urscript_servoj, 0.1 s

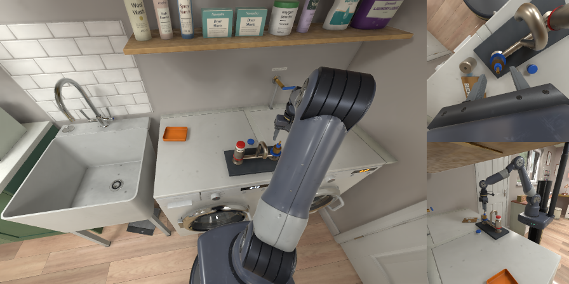R joints 33 38 77 0 65 169, 475 -267 167, 0 0 -100, 36 93 0, 54. Torso joints 548. Camera 19 139 722, 66 -11 -75, -17 -99 0
servoj([0.5717, 0.6628, 1.3415, -0.0001, 1.1387, 2.9420])
rq_move(129)
set_torso([0.548])

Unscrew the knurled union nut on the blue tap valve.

servoj([0.5721, 0.6683, 1.3464, 0.0001, 1.1279, 2.9402])
